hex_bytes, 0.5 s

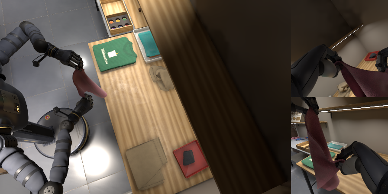R -302 1036 338, -11 67 74, 81 -37 46, 0, tips 17 44 122, 23 56 125, 5 55 124, -13 51 122, -27 53 109. L -311 890 456, 65 72 -26, -67 70 27, 0, tips 16 -47 121, 21 -57 125, 3 -56 124, -13 -52 122, -27 -54 109. Base. Camera 2136, 7 95 32, 100 -7 0

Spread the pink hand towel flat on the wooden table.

7A28D06D56A34F774BFFF80080080080080080080080080080080080080080080075191A8537CA689670FFF800800800800800800800800800800800800800800800800800800
